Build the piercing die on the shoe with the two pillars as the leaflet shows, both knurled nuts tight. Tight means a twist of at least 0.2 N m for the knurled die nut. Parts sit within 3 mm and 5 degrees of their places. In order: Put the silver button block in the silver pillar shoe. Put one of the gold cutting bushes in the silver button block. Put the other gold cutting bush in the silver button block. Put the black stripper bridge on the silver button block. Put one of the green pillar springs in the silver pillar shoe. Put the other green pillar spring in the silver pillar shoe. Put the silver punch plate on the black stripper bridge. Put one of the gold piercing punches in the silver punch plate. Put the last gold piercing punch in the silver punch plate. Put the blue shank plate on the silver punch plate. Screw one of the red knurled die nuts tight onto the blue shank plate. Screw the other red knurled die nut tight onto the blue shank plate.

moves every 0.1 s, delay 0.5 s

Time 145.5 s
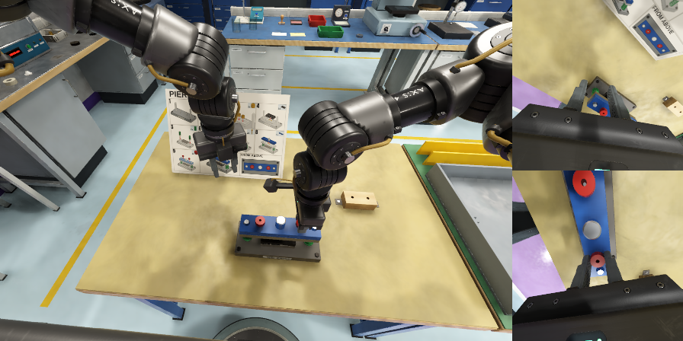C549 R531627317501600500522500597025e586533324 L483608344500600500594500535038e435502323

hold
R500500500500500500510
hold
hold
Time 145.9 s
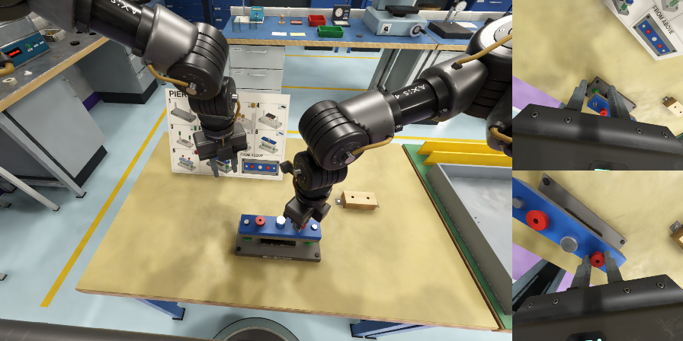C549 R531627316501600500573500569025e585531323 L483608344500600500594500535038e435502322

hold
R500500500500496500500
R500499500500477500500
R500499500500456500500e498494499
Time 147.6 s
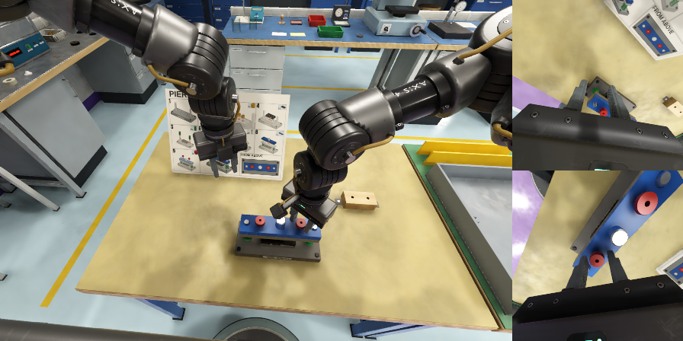C549 R531627317500600500415500553035e584528323 L483608344500600500594500535038e435502323

R500500499500439500500
R500500499500439499500e496494499
R500500500500439499500
R500499500500439500500
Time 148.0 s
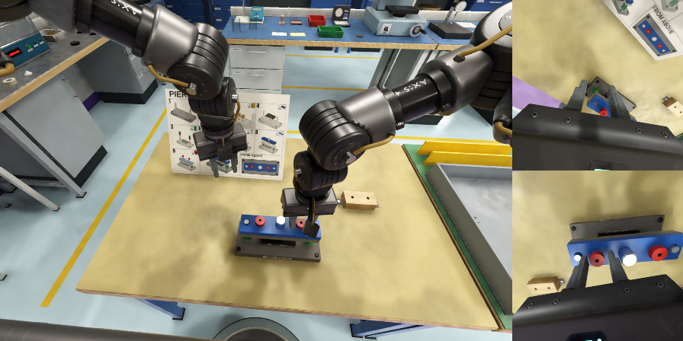C549 R531627317500600500403500474035e583526322 L483608344500600500594500535038e435502323

R500499500500439500500e499495499
R500500500500439500500
R500500500499439500500
R500500500499440500500e497496498
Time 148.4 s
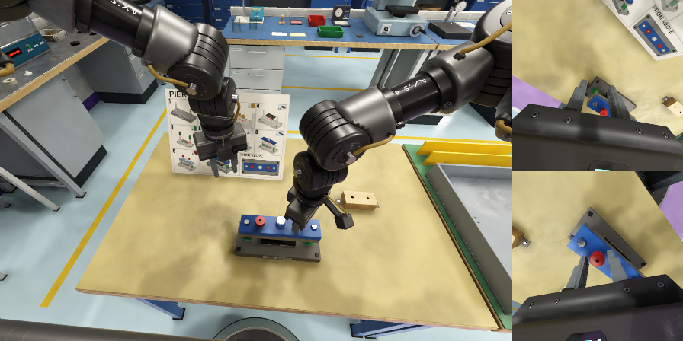C549 R531627316501600501454501411035e581525322 L483608344500600500594500535038e435502322

R500500500500440500500
R500500499500439500500
R500499499500443500465
R500500500500462500500
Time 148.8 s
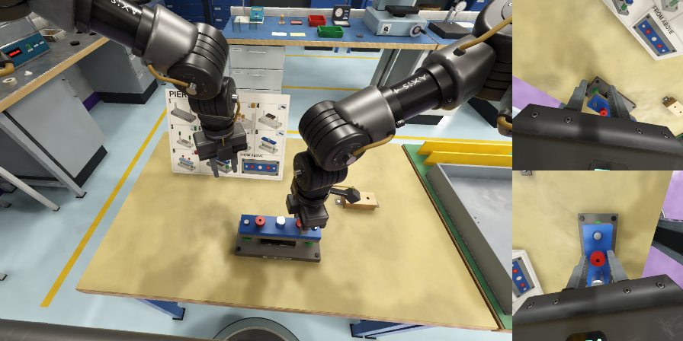C549 R531627317500600501534501406035e581524322 L483608344500600500594500535038e435502323

hold
R499500501500497500500
R500500501500504500500
R500500500500525500500e499499500
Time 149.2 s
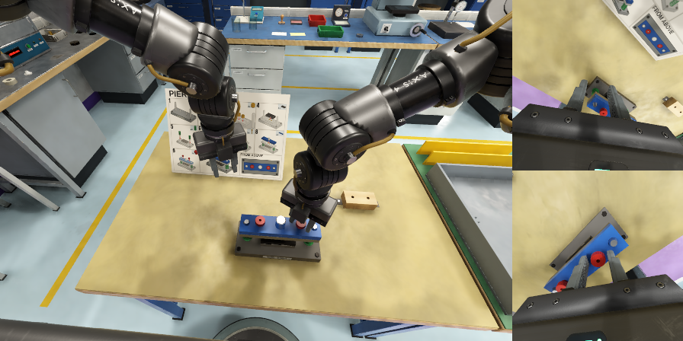C549 R531627316500600501592500460035e581522321 L483608344500600500594500535038e436502322

R500500500500548500500
R500500500500562500500
R500500500500565500500
R500500500500565500500e502504501
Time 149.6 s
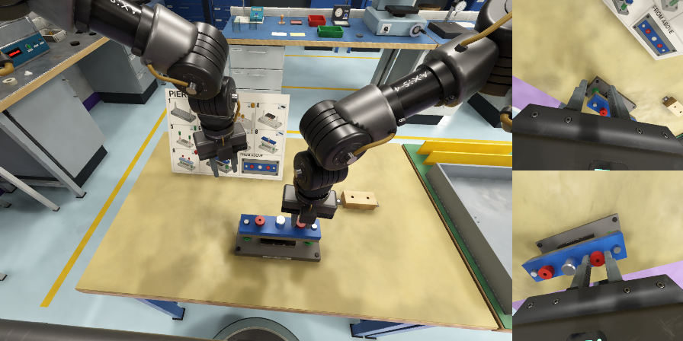C549 R531627317500600500599500483025e581522321 L483608344500600500594500535038e435502323

R500500500501566500500
R500500500501566500500
R500500500501566500500e502504501
R500500500500565500500
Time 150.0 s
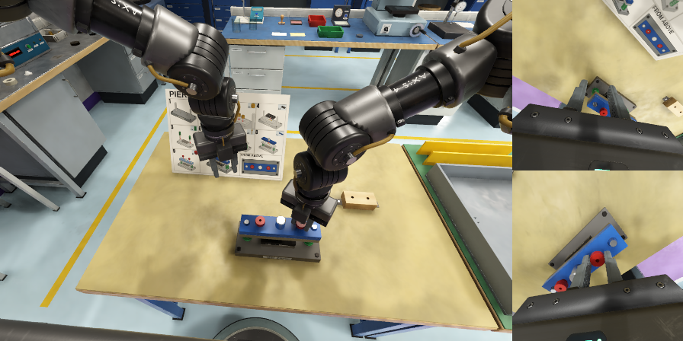C549 R531627316500600500569500428025e581523322 L483608344500600500594500535038e436502323

R500500500501566500500e502502501
R500500500501566500500
R500500500501566500500e500501500
R500500500501566500500
